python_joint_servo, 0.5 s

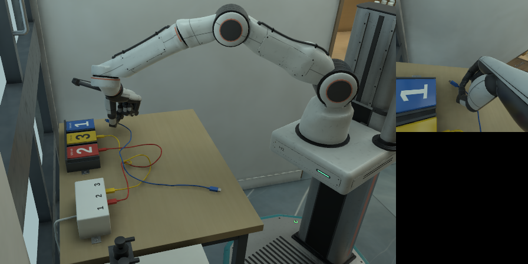R joints 42 58 63 -64 81 100, 492 -580 31, 5 -8 -100, -81 -58 0, 0, tips 24 58 155, 26 74 157, 10 65 89, -15 61 79, -31 59 72. Torso joints 526. Base. Camera 1055 572 773, -55 -66 -52, -78 62 4
arm.servo_j([0.735, 1.014, 1.103, -1.113, 1.413, 1.738])
arm.gripper.move(0.000)
arm.move_thumb(0.024, 0.058, 0.155)
arm.move_index(0.026, 0.074, 0.157)
arm.move_middle(0.010, 0.065, 0.089)
arm.move_ring(-0.015, 0.061, 0.079)
arm.move_little(-0.031, 0.059, 0.072)
torso.move(0.526)
base.move(0.000, 0.000, 0.000)

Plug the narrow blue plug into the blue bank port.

arm.servo_j([0.740, 1.153, 0.871, -1.135, 1.697, 1.805])
arm.move_thumb(0.028, 0.078, 0.144)
arm.move_index(0.031, 0.055, 0.145)
arm.move_ring(-0.014, 0.061, 0.078)
